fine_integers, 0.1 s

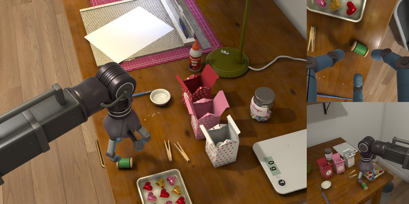R 287 550 91, -1 0 -100, -88 -48 1, 54, tips 0 -35 146, 30 18 147, -30 17 147. Camera 695 34 1005, -34 57 -75, 88 48 -4
28738,55023,9076,26946,-16062,-48,5372,0,-3525,14645,2992,1763,14693,-2991,1740,14667

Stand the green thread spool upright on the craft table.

28733,55035,6662,26944,-16060,-55,5376,0,-3535,14643,2991,1784,14686,-3009,1782,14649
